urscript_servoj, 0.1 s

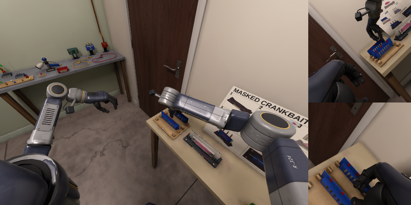R joints 1 83 -89 71 46 -89 92, 574 30 116, 0 0 -100, 93 -36 0, 18, tips 15 30 125, 24 63 125, 7 63 125, -10 40 66, -22 39 60. L joints 77 54 -53 83 96 -86 -56, 483 362 163, 21 -26 -94, -61 72 -34, 30, tips 15 -24 124, 24 -69 125, 6 -70 125, -10 -40 66, -21 -39 60. Torso joints 586. Base. Camera 115 23 614, 71 19 -68, 26 -97 0
servoj([0.0146, 1.4472, -1.5559, 1.2419, 0.8012, -1.5617, 1.6039]) # right
rq_move(207) # right
set_thumb([0.015, 0.030, 0.125]) # right
set_index([0.024, 0.063, 0.125]) # right
set_middle([0.007, 0.063, 0.125]) # right
set_ring([-0.010, 0.040, 0.066]) # right
set_little([-0.022, 0.039, 0.060]) # right
servoj([1.3425, 0.9497, -0.9208, 1.4538, 1.6687, -1.4953, -0.9822]) # left
rq_move(175) # left
set_thumb([0.015, -0.024, 0.124]) # left
set_index([0.024, -0.069, 0.125]) # left
set_middle([0.006, -0.070, 0.125]) # left
set_ring([-0.010, -0.040, 0.066]) # left
set_little([-0.021, -0.039, 0.060]) # left
set_torso([0.586])
set_base([0.000, 0.000, 0.0000])

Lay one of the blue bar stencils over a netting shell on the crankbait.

servoj([-0.1149, 1.4485, -1.5311, 1.0654, 0.8060, -1.6566, 1.7283]) # right
set_index([0.024, 0.062, 0.125]) # right
set_middle([0.006, 0.063, 0.125]) # right
servoj([1.3424, 0.9502, -0.9204, 1.4557, 1.6690, -1.4954, -0.9800]) # left
set_little([-0.021, -0.039, 0.059]) # left
set_base([0.000, 0.000, 0.0001])
